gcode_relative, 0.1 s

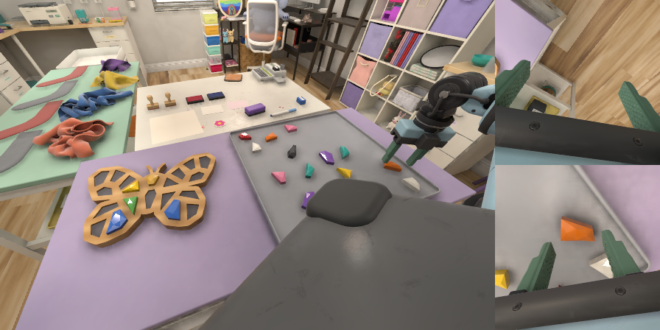R 181 -654 47, 1 1 -100, -79 -62 -1, 58. L 414 336 286, 0 0 -100, 0 100 0, 110. Base. Head -43 46. Camera 198 -55 432, 51 -47 -72, -68 -73 0

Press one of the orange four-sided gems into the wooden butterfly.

T1 G91 G1 X0.5 Y0.1 Z-5.0
